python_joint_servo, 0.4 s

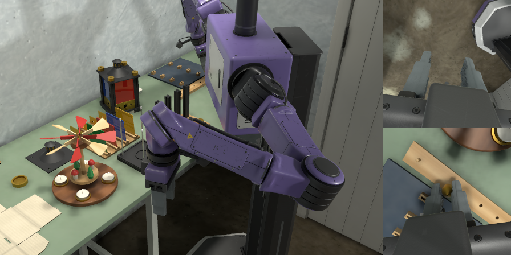R joints 152 47 -77 109 17 -26 95, 34 -635 77, -25 0 -97, -1 100 0, 16. L joints 122 107 74 129 -35 -137 50, 329 429 271, 0 0 -100, -43 -90 0, 46. Torso joints 800. Base. Camera 400 1203 986, -14 -82 -55, -99 15 2
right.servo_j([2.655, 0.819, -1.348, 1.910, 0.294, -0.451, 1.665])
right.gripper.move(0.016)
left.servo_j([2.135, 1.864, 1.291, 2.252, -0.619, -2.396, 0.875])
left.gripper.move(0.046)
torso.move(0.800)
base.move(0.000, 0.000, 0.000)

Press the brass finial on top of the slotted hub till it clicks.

right.servo_j([2.608, 0.492, -1.123, 2.231, 0.205, -0.314, 1.593])
right.gripper.move(0.000)
left.servo_j([2.135, 1.865, 1.291, 2.253, -0.618, -2.396, 0.875])
